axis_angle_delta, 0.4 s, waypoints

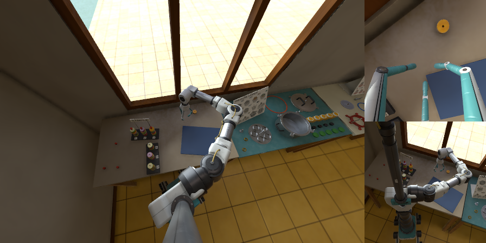R 520 -393 98, 0 0 -100, -100 -9 0, 58, tips 0 -35 199, 31 18 199, -31 18 199. Base. Camera 34 -47 1093, 40 -26 -88, -55 -83 0

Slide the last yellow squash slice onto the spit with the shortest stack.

position: 2.9 -15.2 -4.9; rotation: -0.26 -0.95 -0.16 0.3; gripper: 5.8; thumb: 0.0 0.0 0.0; index: 0.0 0.0 0.0; middle: 0.0 0.0 0.0
base: 0.0 0.0 0.0
